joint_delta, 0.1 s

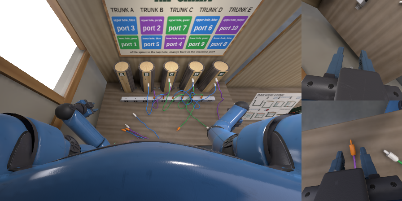R joints 53 23 64 -24 -105 125, 266 -605 928, -49 1 -87, 1 100 0, 36. L joints 42 -8 140 19 -108 -90, 373 381 1120, 49 1 -87, -74 -53 -42, 36. Torso joints 831. Base. Head 0 62. Camera 95 0 1738, 47 0 -88, 0 -100 0

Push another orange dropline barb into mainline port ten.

R500501463498540503500 L500500500500500500500 B500500500
